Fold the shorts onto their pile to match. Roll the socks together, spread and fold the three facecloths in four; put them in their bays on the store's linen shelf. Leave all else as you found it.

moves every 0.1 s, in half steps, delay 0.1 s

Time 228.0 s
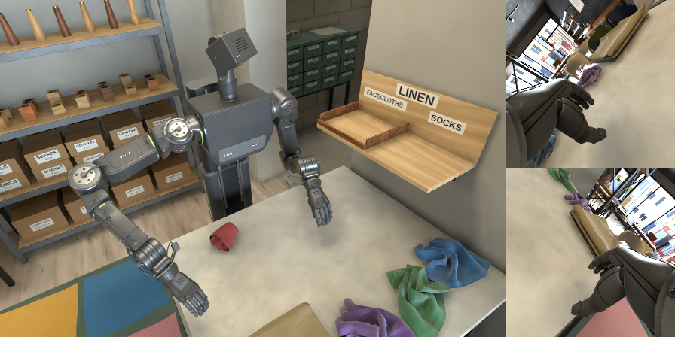C536 R441708372509599494585490448065t512501605i518578605m503578605r489578602l477577591e367632427 L544701437511597478486523596045t512489604i518432605m504432605r489432602l477430591e533699533

L532510392504502509500e560492394
L535508389504502509500i500498500m500498500r500498500e564482393
L535508387504500509500l500499500e556476394
L535508389502500509500t500501500e545472397
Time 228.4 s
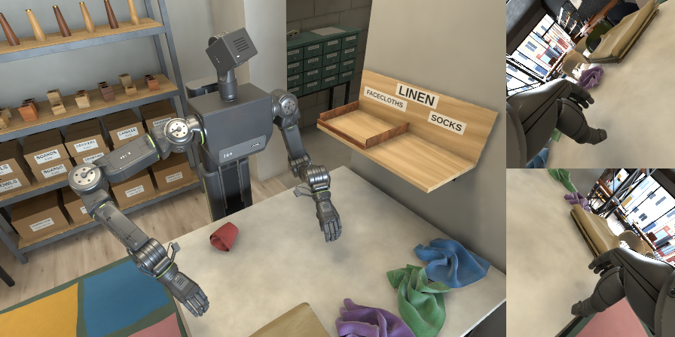C536 R442708372508599495585490448065t512501605i518578605m503578605r489578602l477577591e367632427 L548703423507598481486520597048t512491604i518430605m504430605r489430602l477428591e540698521

L529506406503500507500e539472414
L522504427501500506500e539472435
L514502456e531480462
hold
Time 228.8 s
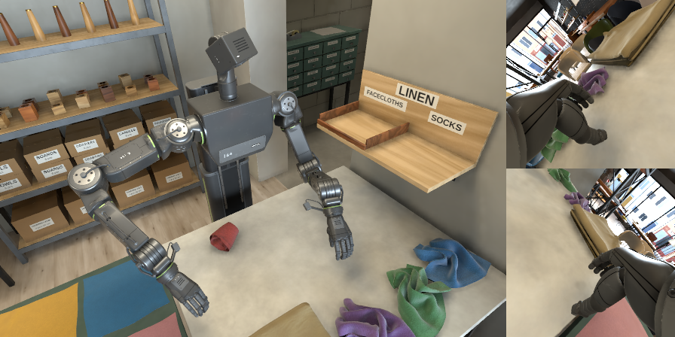C536 R442708372508599495585490448065t512501605i518578605m503578605r489578602l477577591e367631427 L553704405503599483485517597049t512492604i518430605m504430605r489429602l477427591e549692504

hold
hold
R500498502
hold
hold
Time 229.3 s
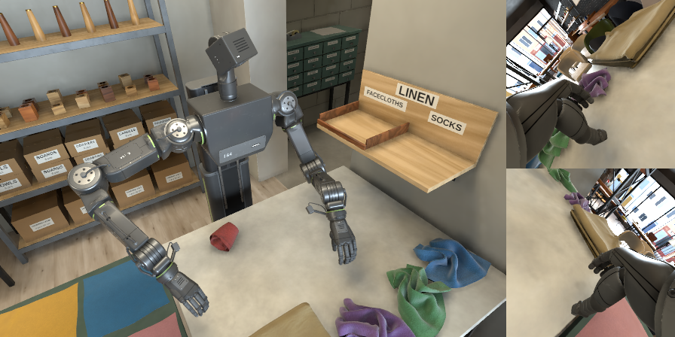C536 R441708372509599495585490448065t512501605i518578605m503578605r489578602l477577591e367631427 L554704404502598483485517597049t512492604i518430605m504430605r489429602l477427591e550692504

hold
L503498484502498500500t500499500i500501500m500501500r500501500l500501500
L506500464504494501500t500497500i500503500m500502500r500503500l500503500e505484460
L507502440506490501500t501496500m500501500e507472438
L510506426506486501500t501491499i500505500m500502500r500504500l500504500e518460426
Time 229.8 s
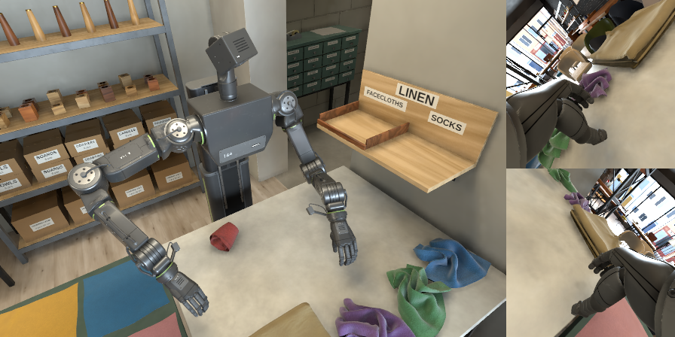C536 R441708372509599494585490448065t512501605i518578605m503578605r489578602l477577591e367631427 L554704400502599484483516597046t512490604i518431605m504431605r489431602l477430591e550690499

L511510421508484502500t500497500i500503500m500504500r500503500e525452422
L511514421508482502500t500497500m500502500r500504500l500504500e527446422
L512516425508482502500i500502500m500501500r500502500e519444422
L512520429508482502500t500498500i500504500m500505500r500503500l500503500e508444426
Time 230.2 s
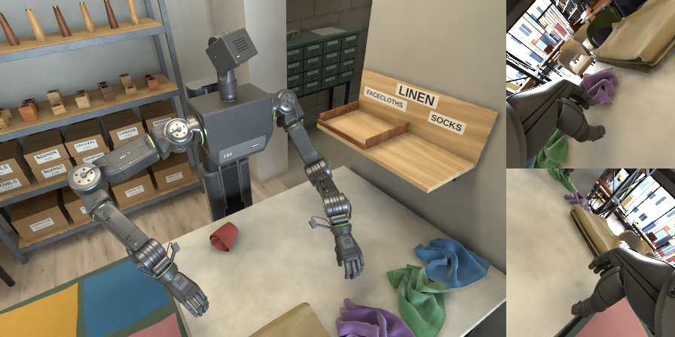C536 R441708372508599495585490448065t512501605i518578605m503578605r489578602l477577591e367631427 L555706389502599488476512596039t513485604i518435605m504433605r489434602l477433591e553684490

L512524435508482502500e492448426
L511530439510484502500i500500501m500499500r500502500
L510542447512486503500t500494500i500502500m500499500
L506554456513490505500t500499500i500501500m500501500
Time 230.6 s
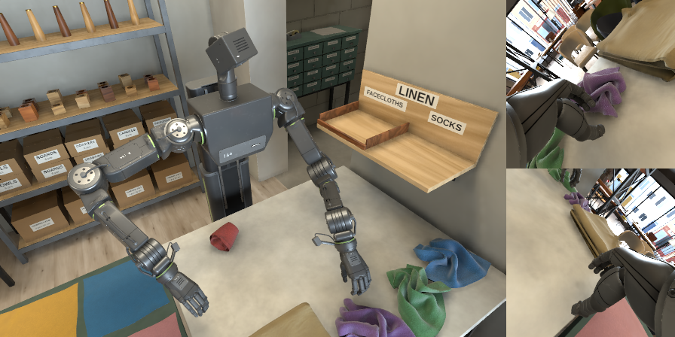C536 R441708372508599494585490448065t512501605i518578605m503578605r489578602l477577591e367631427 L557710378502600494467507594034t513484604i518438605m504437605r489437602l477436591e553676478

L504556474t500498500i500503499
L500546490t500502500i500499500
L500530500502498500500i500499500
hold
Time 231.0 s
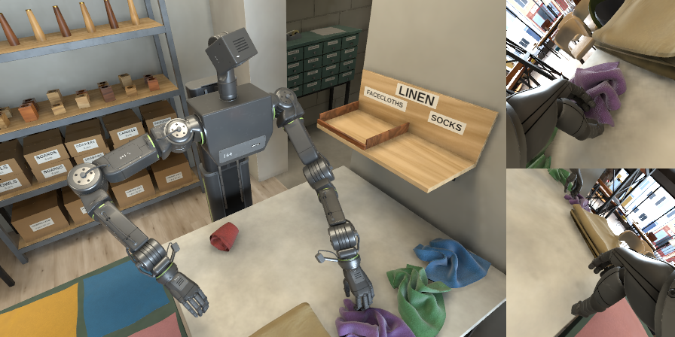C536 R441708372509599495585490448065t512501605i518578605m503578605r489578602l477577591e367631427 L558719372500600500463500593031t513482604i518439605m504438605r489438602l477436591e548670469

hold
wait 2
L502500502
L502502502
hold
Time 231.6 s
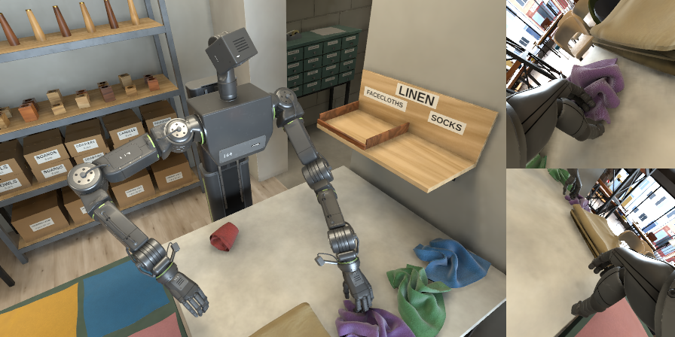C536 R441708372509599495585490448065t512501605i518578605m503578605r489578602l477577591e367631427 L558720372500600500462500593032t513483604i518439605m504438605r489438602l477436591e547670469

L500504502
hold
hold
hold
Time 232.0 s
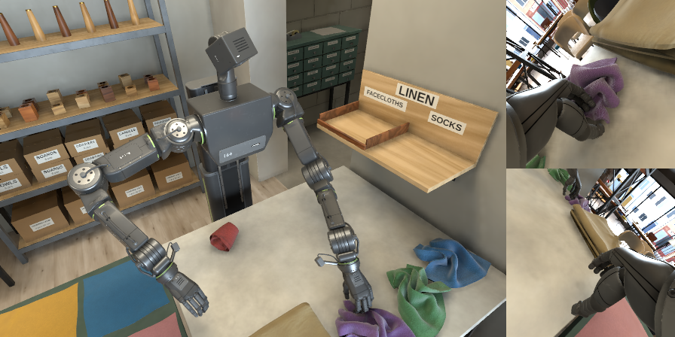C536 R441708372509599495585490448065t512501605i518578605m503578605r489578602l477577591e367631427 L558721372500600500462500593032t513483604i518439605m504438605r489438602l477436591e547670469

L501500504
hold
L501502504
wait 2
L502502502
hold
Li500500501
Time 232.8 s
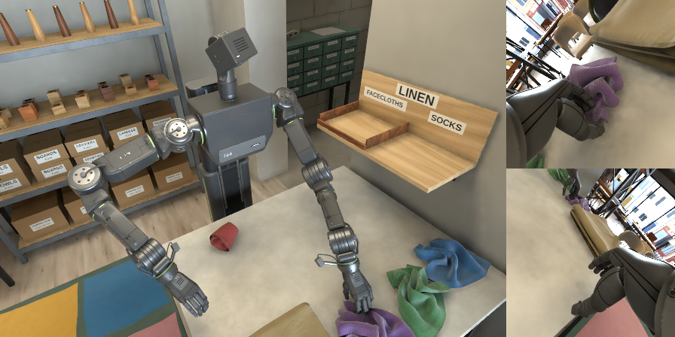C536 R441708372509599495585490448065t512501605i518578605m503578605r489578602l477577591e367631427 L558722372500600500462500593032t513483604i518439606m504438605r489438602l477436591e547670469

hold
hold
Li499499500
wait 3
Lt500499500i500502500r500504500l500504500
L502502502t500495499i500504499m500501500r500506500l500507500
Lt500499500i501502500m500502500r500502500l500502500
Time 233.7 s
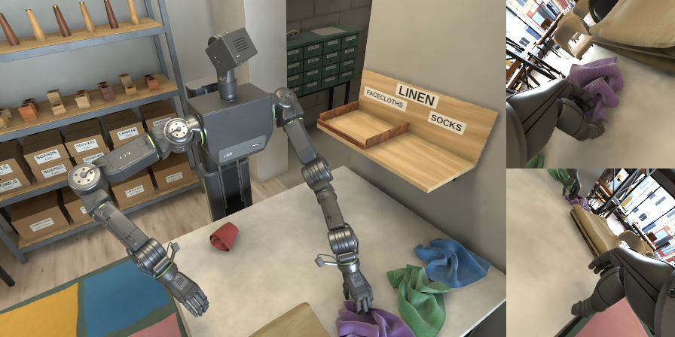C536 R441708372509599495585490448065t512501605i518578605m503578605r489578602l477577591e367631427 L558722372500600500462500593030t513481604i517440605m504438605r489441602l477440591e547670469

Lt500498500i500502500m500501500r500503500l500503500
Lt500495499i500504499m500501500r500503500l500502500
Lt501489498i500507499m500502500l500503500
Lt501490498m500503500r500503500l500502500
Lt500493498i500506499l500502500
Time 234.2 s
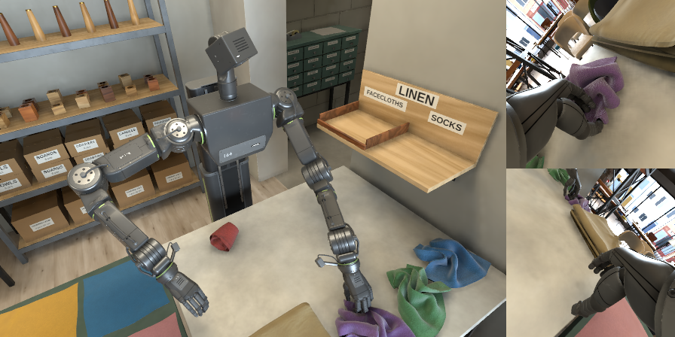C536 R441708372509599495585490448065t512501605i518578605m503578605r489578602l477577591e367631427 L558722372500600500462500593018t513473603i517445605m504441605r489444602l476443591e547670469

L500502502t500496499i500505499m500503499r500503500l500503500
Lt500499500i500503499r500503500l500503500
Lt500502501i500501500m500501500
Lt500503502i500499501r500502500l501502500
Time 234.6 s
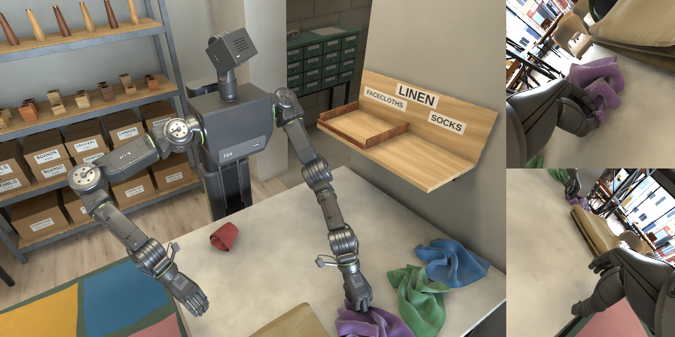C536 R441708372509599495585490448065t512501605i518578605m503578605r489578602l477577591e367631427 L558722372500600500462500593010t513469602i517449604m504444604r489447602l476446591e547670469

Lt500504502
Lr500502500
L502502502m500500501r500502500l500502500
Lr500502500
Lt499501500
Li500498500r500498500l500498500
Li500498501r500499499
L502500500t500495499i500501500m500501500r500501499l500501500
L502502500t501490497i500503499m500502499r500502500l500502500
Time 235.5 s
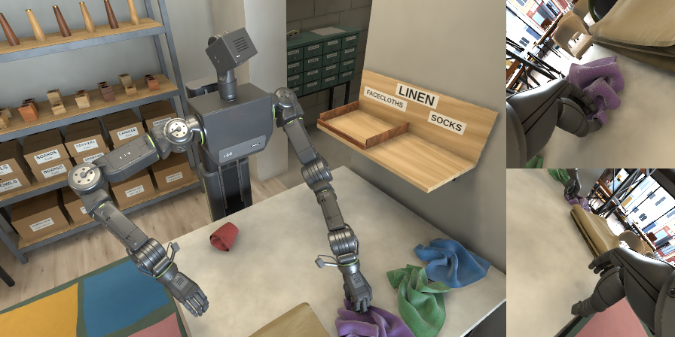C536 R441708372509599495585490448065t512501605i518578605m503578605r489578602l477577591e367631427 L558722372500600500462500593015t513474604i517449604m504445605r489449602l477448591e547670468

Lt501489497i500504499m500503499
hold
L500500502
Lr500501500l500501500
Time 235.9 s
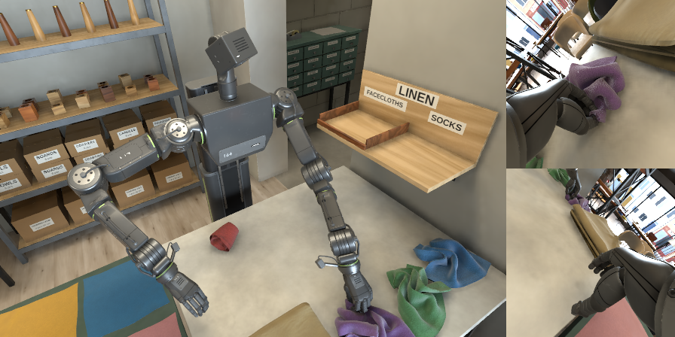C536 R441708372509599495585490448065t512501605i518578605m503578605r489578602l477577591e367631427 L558722371500600500462500593004t513466602i517451604m504448604r489451602l477450591e547670468

L500500500t501495499i500503500m500501500
L502502500
Li500503499m500502500r500501500
Lt501494498i500503499m500502500r500502500l500502500
Li500503499
Lm500502500
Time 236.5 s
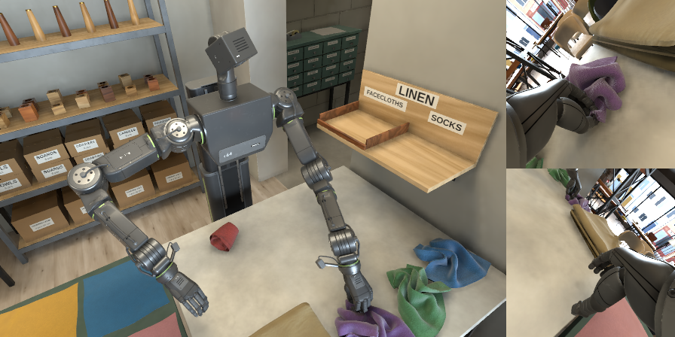C536 R441708372509599494585490448065t512501605i518578605m503578605r489578602l477577591e367631427 L558722371500600500462500593003t513466603i518452604m504449604r489453602l477451591e546669468

L500502502
Li500504499
Lt501493498
Lr500501500
Ll500501500
hold
Lm500502499
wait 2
L497488503492500498500
L495474505483502494500
L492454508474502490500
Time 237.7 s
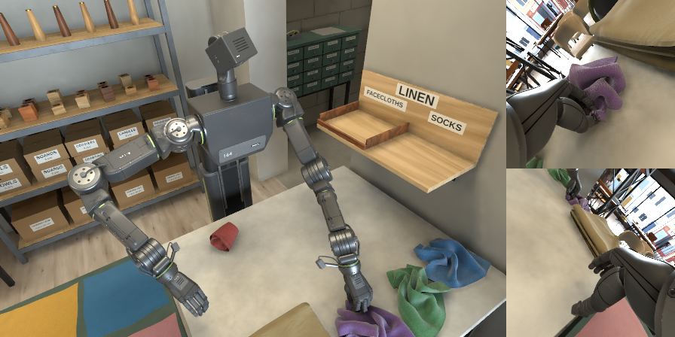C536 R441708372509599495585490448065t512501605i518578605m503578605r489578602l477577591e367631427 L558722371500600500462500593002t513466603i518452605m504450604r489454602l477453591e546669468

L489436512466504486500i499505498r500501500
L484424515462504486500
L482420517460504485500
L480418518460504487500
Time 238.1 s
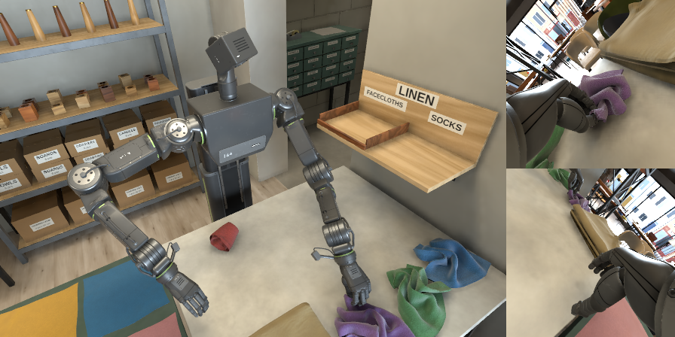C536 R441708372509599495585490448065t512501605i518578605m503578605r489578602l477577591e367631427 L557714372507598484464517592002t513465603i518452605m504450604r489455602l477453591e550676476

L480416518460506487500
L477414520462506488500e517522543
L475414519464508488500e521516537
L473412523464508488500e515514534
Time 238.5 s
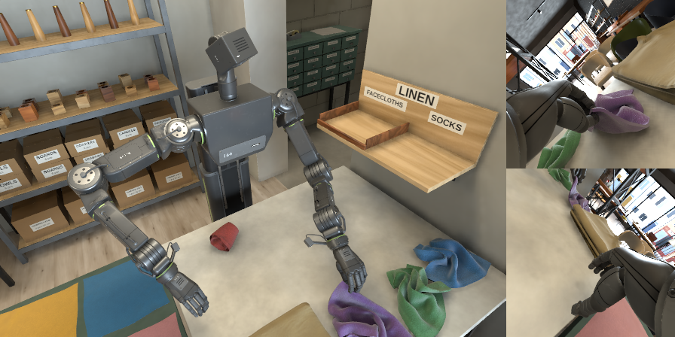C536 R441708372509599495585490448065t512501605i518578605m503578605r489578602l477577591e367631427 L554699374514591461469542586002t513465603i517451605m504450604r489455602l477453591e552682486

L471412522463508490500e507514532
L468410526463508490500e502516529
L466408525463508490500e498516526
L463408529463508490500e495516523
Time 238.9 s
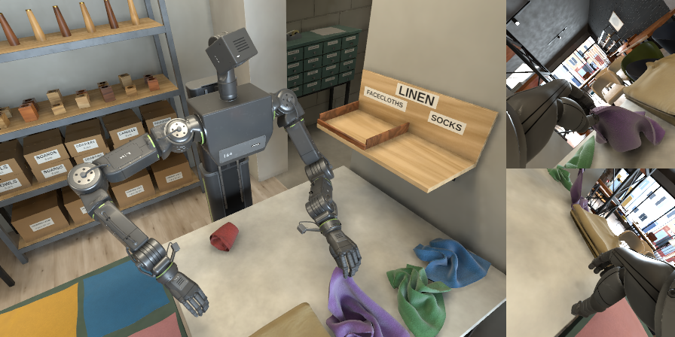C536 R441708372509599495585490448065t512501605i518578605m503578605r489578602l477577591e367631427 L550686376517582445475557578002t513465603i517451605m504450604r489455602l477453591e553684490

L463408529466506488500
L468422526469506491500
L475438519477504493500
L485462513
